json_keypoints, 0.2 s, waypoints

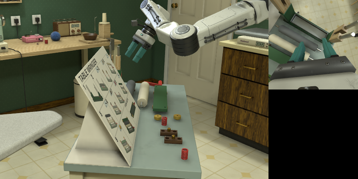R 879 112 167, 37 42 -83, 90 -40 20, 56. Base. Camera 76 1376 517, 50 -80 -32, -84 -53 2
{"arm": {"points": [834.5, 61.2, 266.7, 844.8, 126.6, 159.8, 912.6, 96.7, 174.7]}, "base": [0.0, 0.0, 0.000]}

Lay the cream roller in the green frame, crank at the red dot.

{"arm": {"points": [830.5, 77.6, 259.7, 829.8, 133.5, 147.0, 901.2, 114.1, 162.2]}, "base": [0.0, -0.1, 0.000]}
